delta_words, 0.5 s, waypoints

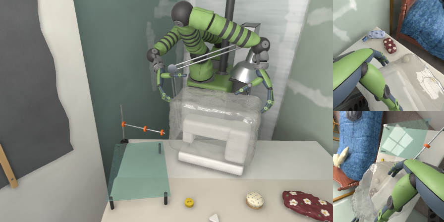R 60 409 1034, 84 21 -51, -46 78 -43, 118, tips 15 -28 141, 23 111 144, 5 111 144. L 379 425 899, -52 85 -11, -77 -41 48, 118, tips 15 28 141, 23 -110 144, 6 -110 144. Camera 806, 0 47 89, 100 0 0

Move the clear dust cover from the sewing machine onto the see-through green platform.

R right 6 up 73 near 2 ccw 1 tipright 1t500500500i500499500m501493501 L left 3 up 69 away 1 tipleft 1 close 10t500500500i500506501m501506501
